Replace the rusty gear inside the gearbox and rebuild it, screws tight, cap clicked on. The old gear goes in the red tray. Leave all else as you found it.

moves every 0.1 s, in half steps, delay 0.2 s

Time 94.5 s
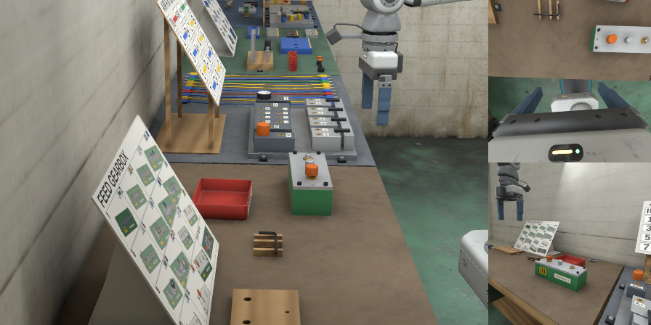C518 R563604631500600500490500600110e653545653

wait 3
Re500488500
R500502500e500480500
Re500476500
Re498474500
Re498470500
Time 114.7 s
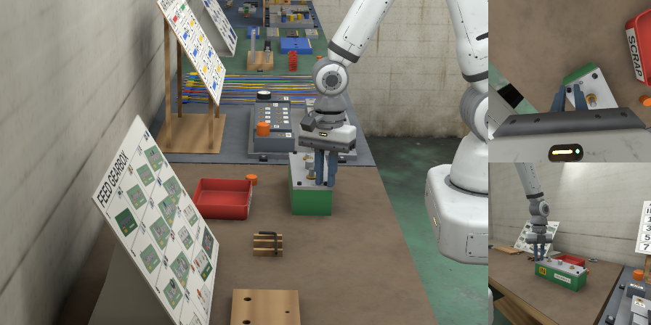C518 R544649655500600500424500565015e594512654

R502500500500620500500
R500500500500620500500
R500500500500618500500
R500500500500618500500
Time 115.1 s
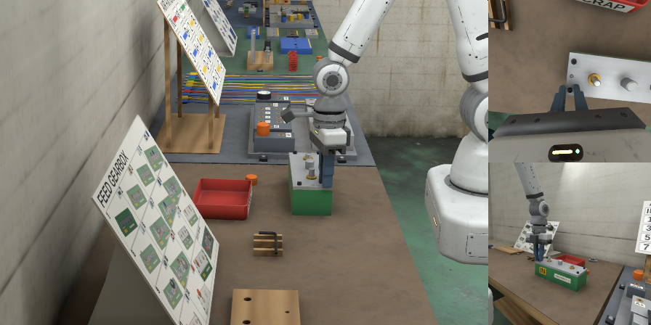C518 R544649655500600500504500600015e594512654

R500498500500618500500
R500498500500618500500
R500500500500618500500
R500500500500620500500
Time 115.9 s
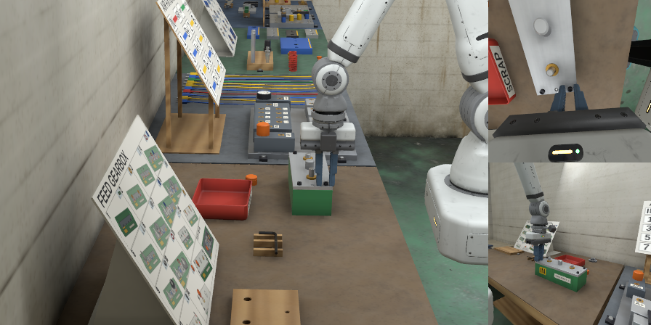C518 R544649655500600500597500475015e594512654

R500500500500618500500
R500500500500602500484
R500498500500520500500
R500498500500432500500
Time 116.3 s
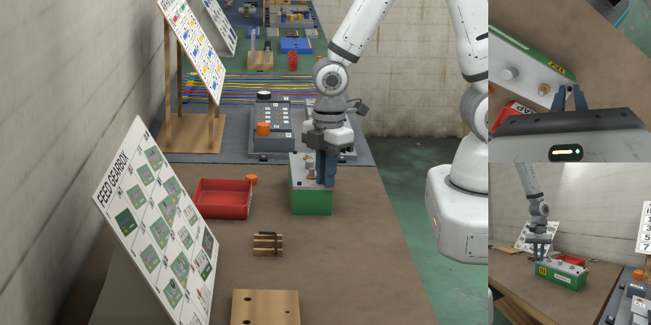C518 R544649655500600500542500409015e594512654

R500500500500390500500
R500500500500380500500
R500500502500380500500
R500500502500382500500
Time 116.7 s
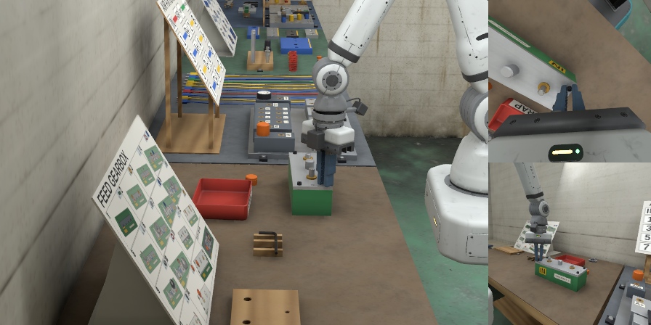C518 R544649655500600500579500439008e594512654

R498500502500382500500
R498500502500380500500
R498500502500380500500
R496500502500382500500
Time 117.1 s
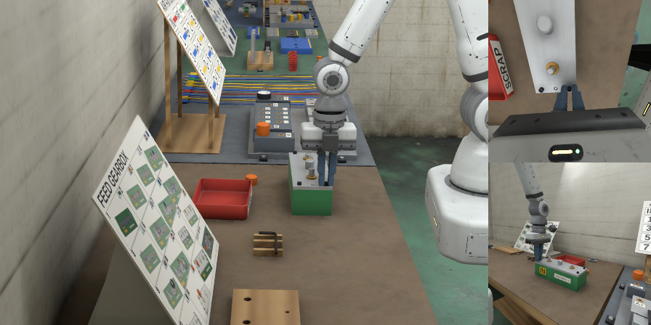C518 R544649655500600500597500524008e595512654

R496500502500382502500
R496500500500382502500
R494500500500382502500
R494500500500380502500
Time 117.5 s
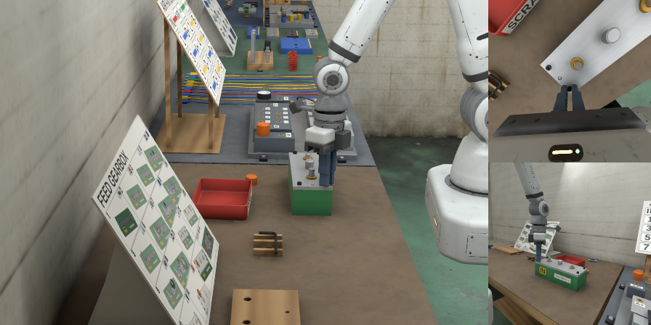C518 R545649655500600500541500591008e595512654

R494500500500380502500
R494500498500382502500
R494500498500382502500
R494500496500382502500
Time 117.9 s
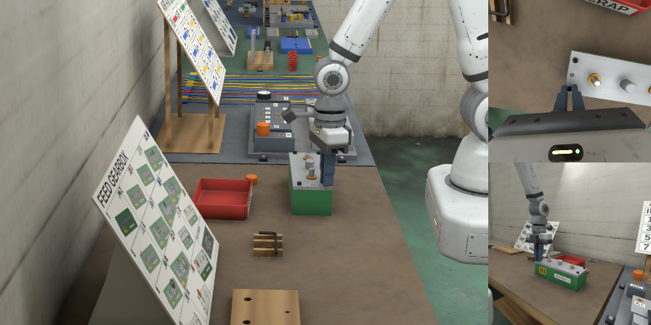C518 R545649655500600500454500589008e595512654

R496500496500382500500
R496500496498380500500
R496500496498380500500
R498500496498382502500
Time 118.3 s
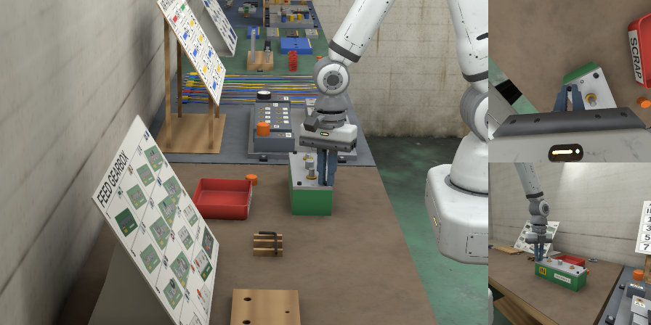C518 R544649656501600501402500520008e595512654

R498500496498382502500
R498500496500382500500
R500500496500380500500
R500500496498388500500
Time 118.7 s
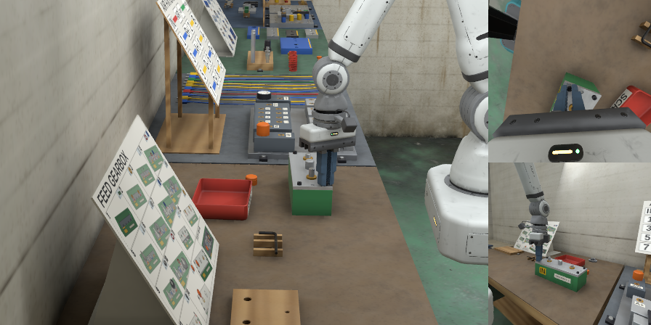C518 R544649655500600500423500436008e595512654

R500500496498432500500
R500500498500476500500
hold
hold
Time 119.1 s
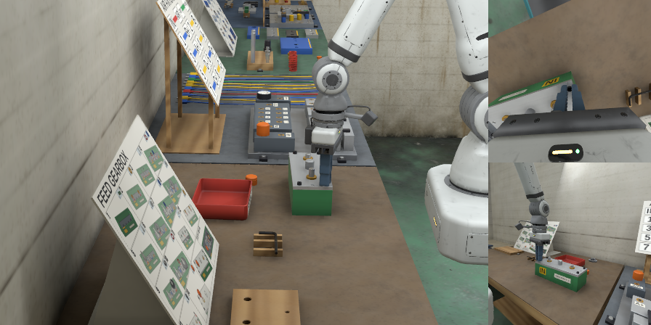C518 R544649655500600500477500403008e595512654

R500500498498550500510
R500500498498600500508
R500500498500620500500
R500500500500620500500
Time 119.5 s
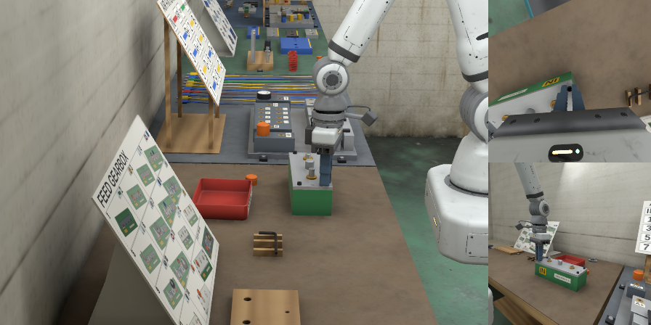C518 R544649655500600500454500411015e595512655

R500500500500618500500
R502500500500620500500
R500500500500620500500
R500500500500618500500
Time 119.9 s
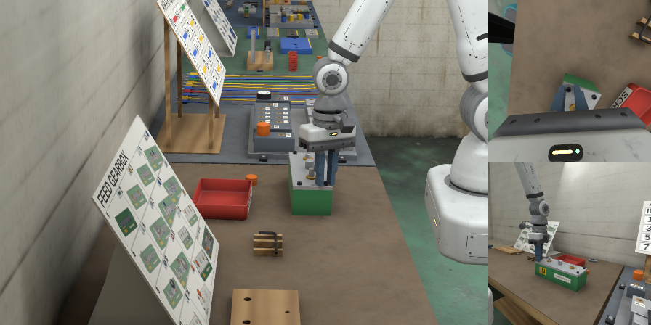C518 R544649655500600500402500481016e595512654

R500500500500618500500
R500500500500618500500
R500498500500618500500
R500498500500620500500
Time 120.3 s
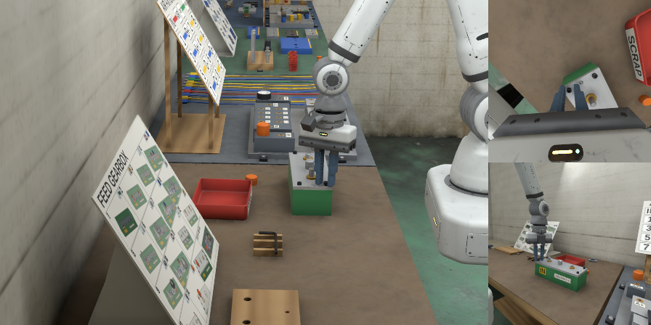C518 R544649655500600500424500565016e595512654

R500500500498620500500
R500500500498618500500
R500500500500618500500
R500500500500618500500
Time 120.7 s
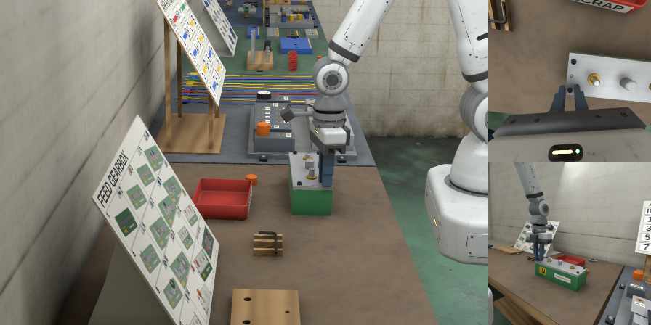C518 R544649655500600500504500600016e595512654

R502500500500618500500
R502500500500618500500
R500500500500620500500
R500500500500620500500
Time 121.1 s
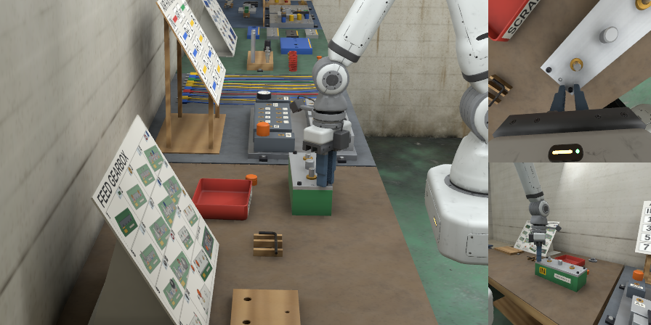C518 R544649655500600500580500560016e595512654

R500500500500618500500
R500498500500618500500
R500498500500618500500
R500500500500618500500
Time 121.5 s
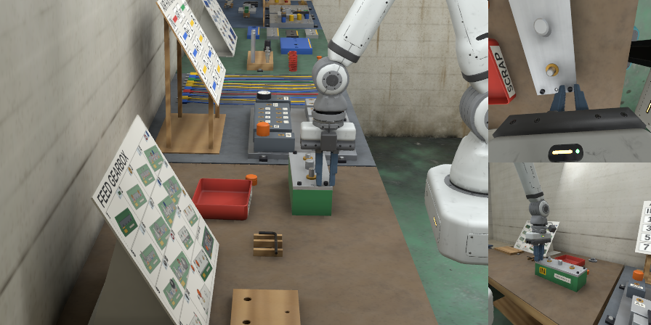C518 R544649655500600500597500475016e595512654

R500500500500620500500
R500500500500602502484
R500500500500518502500
R500500500500430500500
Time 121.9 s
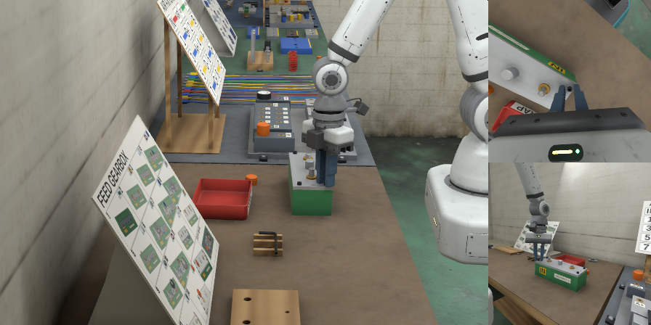C518 R544649655500600500542500409016e595512654

R500500500500390500500
R500500500500382500500
R500500500500380500500
R498500500500380500500
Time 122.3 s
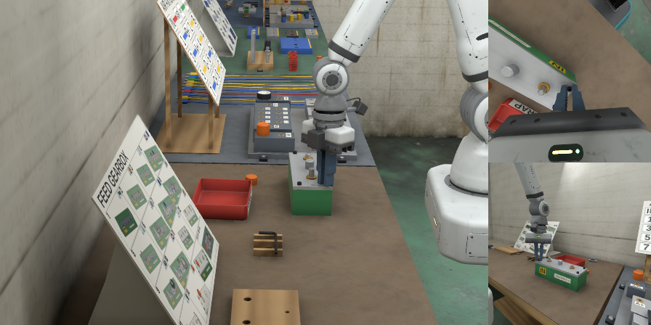C518 R544649655500600500579500439008e595512654

R498500502500382500500
R498500502500382500500
R498500502500382502500
R496500502500382502500
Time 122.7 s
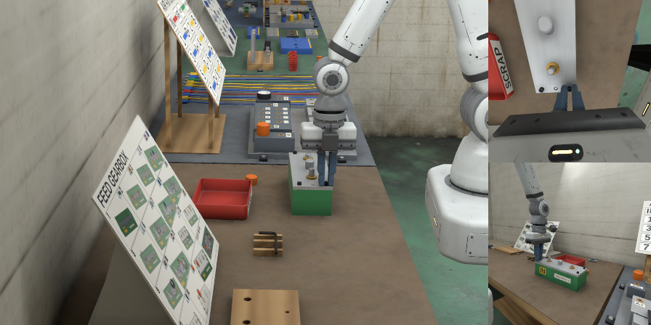C518 R544649655500600500597500524008e595512654

R496500500502380502500
R496500500502380502500
R496500500500382500500
R496500500500382500500
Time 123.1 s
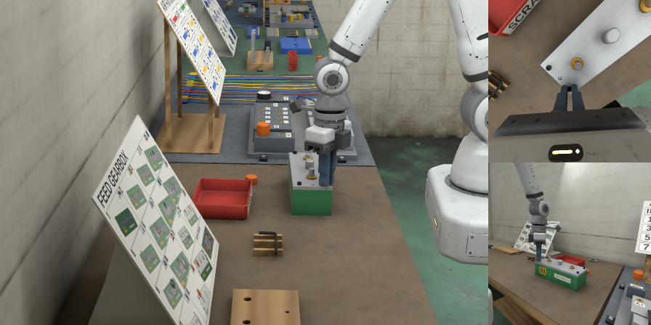C518 R544648655500600500541500591008e595512654

R496500498500382502500
R496500498500382502500
R496500498500380500500
R496500498500380500500
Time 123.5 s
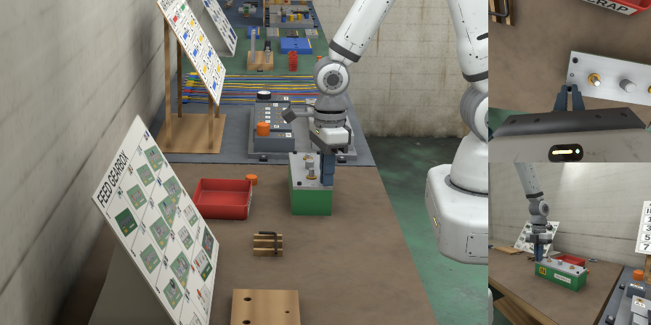C518 R544648655500600500455500589008e595512654

R496500496498382502500
R496500496498382502500
R496500496500382500500
R498500496500380500500
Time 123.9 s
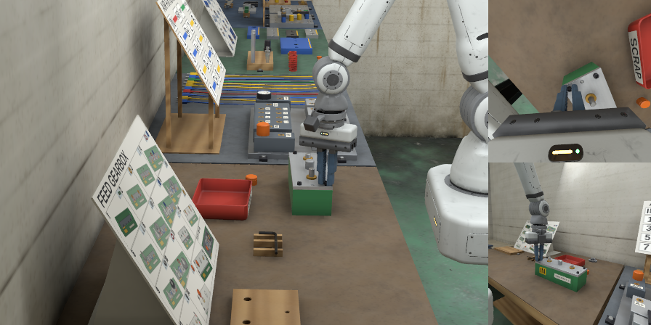C518 R544648655500600500402500520008e595512655

R498500496498380500500
R498500496498382500500
R498500496498382500500
R500500496498390500500
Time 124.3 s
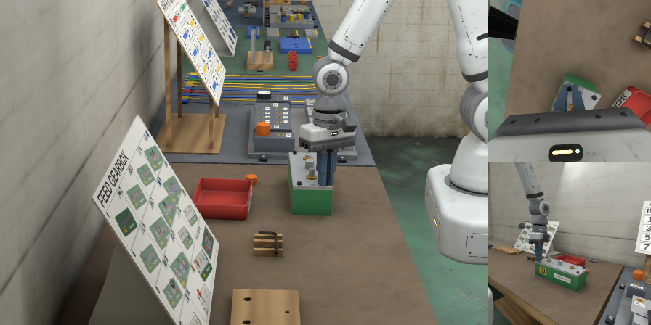C518 R544648655501600500423501436008e595512654

R500500498498430500500
hold
R500500498
R500500498500500500500
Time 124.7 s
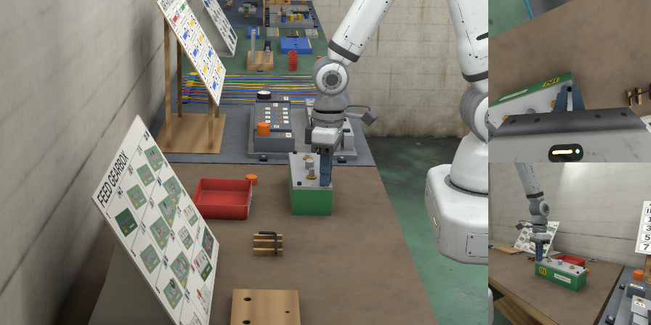C518 R544648655500600500477500403008e595512654

hold
hold
R500500498500550500510
R500500498500600500508
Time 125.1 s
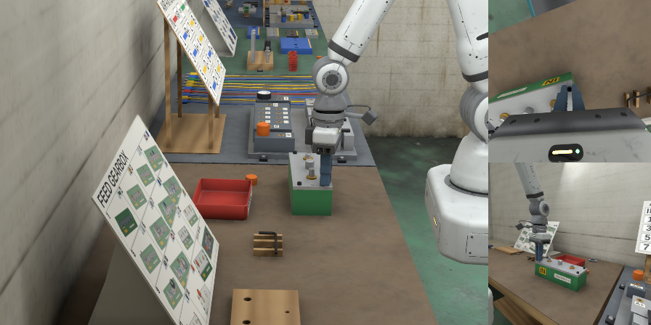C518 R544648655500600500477500403008e595512654

R500500498500618502500
R500500498500620502500
R500500500500620500500
R500500500498620500500
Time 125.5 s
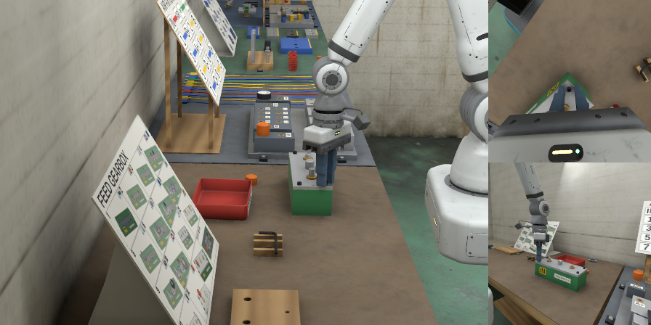C518 R544648655500600500420500440016e595512654

R500500500500618500500
R500498500500618500500
R500498500500618500500
R500500502500620500500
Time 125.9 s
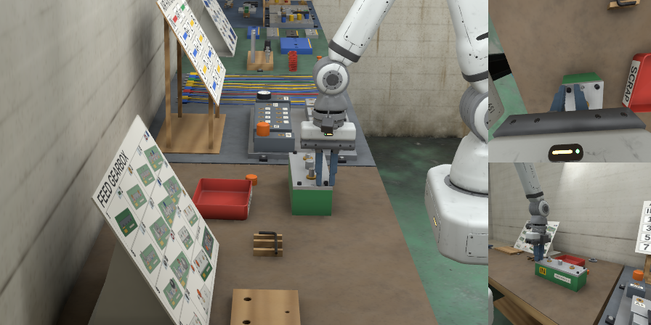C518 R544648655500600500403500525016e595512654

R500500500500620500500
R500500500498618500500
R500500500498618500500
R500500500500618500500
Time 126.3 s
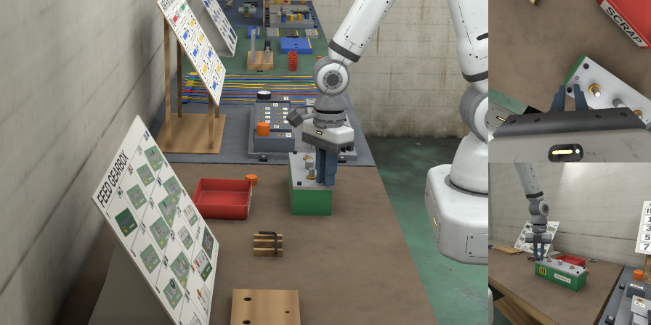C518 R544648655500600500460500592016e595512654

R500500500500618500500
R500500500500618500500
R502500500500620500500
R500500500500620500500
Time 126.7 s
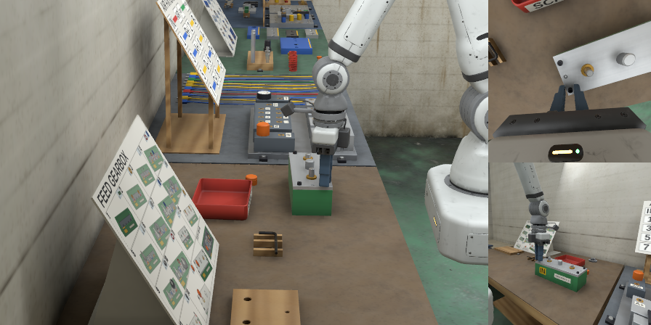C518 R544648655500600500546500589016e595512654

R500498500500618500500
R500500500500618500500
R500500500500618500500
R500500500500618500500
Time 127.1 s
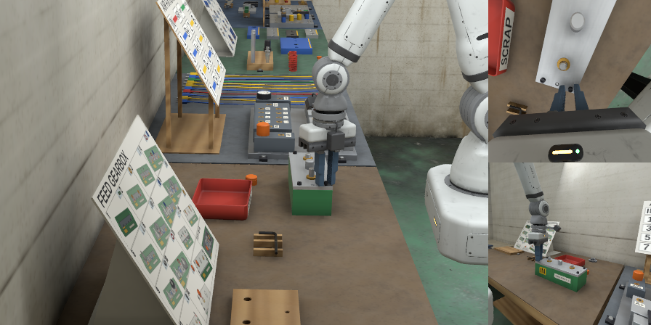C518 R544648655500600500598500519016e595512654

R500498500500618502500
R500500500500620502500
R500500500500620500500
R500500500500602500484
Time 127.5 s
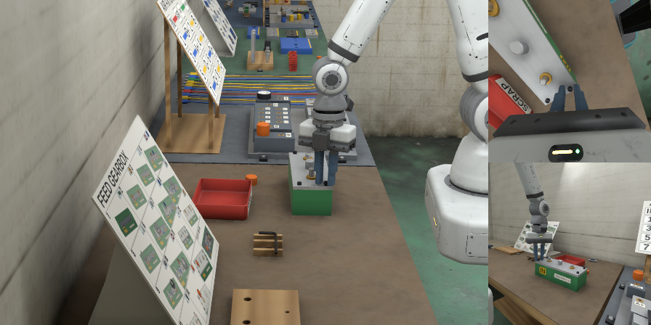C518 R544648655500600500576500435016e595512654

R500500500500518500500
R502498500500430500500
R500498500500390500500
R500498500500382500500
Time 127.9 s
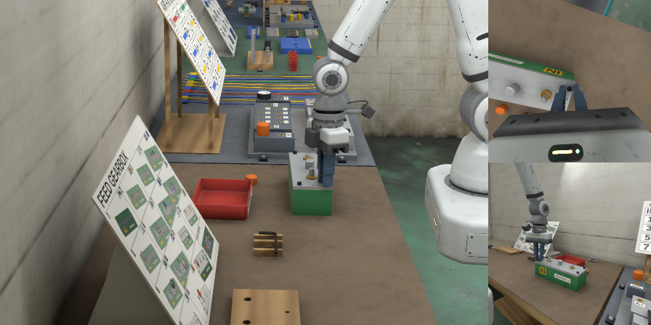C518 R544648655500600500546500411009e595512654

R500498500500380500500
R500500502500380500500
R498498502500382500500
R498498502500382500500
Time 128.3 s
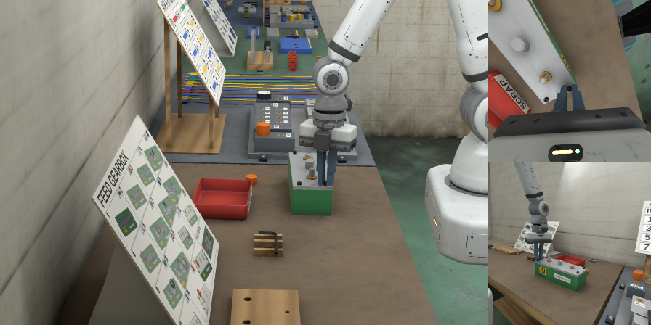C518 R544648655500600500598500480008e595512654

R498498502500380500500
R496498502500382500500
R496500502500382500500
R496500500500382502500
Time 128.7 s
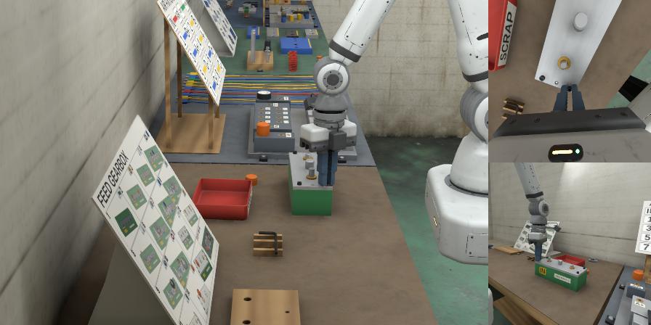C518 R544648655500600500577500564008e595512654

R496500500500380502500
R494500500500380502500
R494500498500382502500
R494500498500382502500
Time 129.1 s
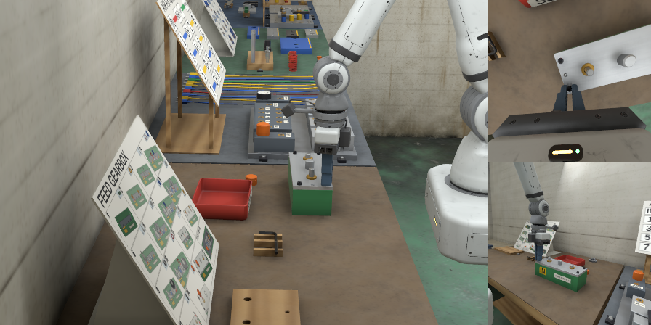C518 R545648655501600500497500600008e595512654

R494500498500382502500
R496500498500382502500
R496500496498380500500
R496500496498380500500
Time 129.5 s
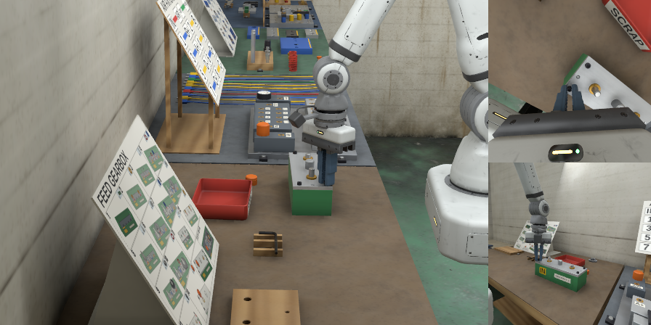C518 R544648655500600500421500561008e595512654

R496500496498382502500
R498500496500382502500
R498500496500382500500
R498500496498380500500
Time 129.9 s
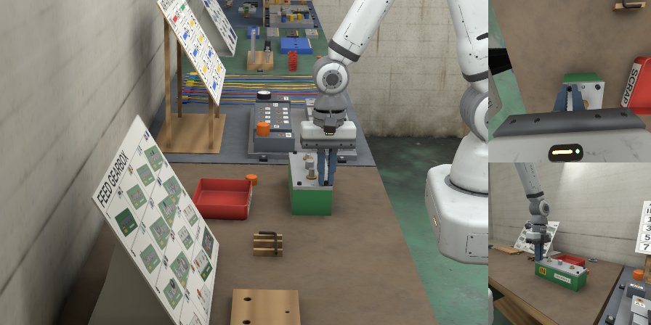C518 R544648655500600500403500476008e595512654

R500500496498380500500
R500500496500390500500
R500500498500432500500
R500500498498476500500
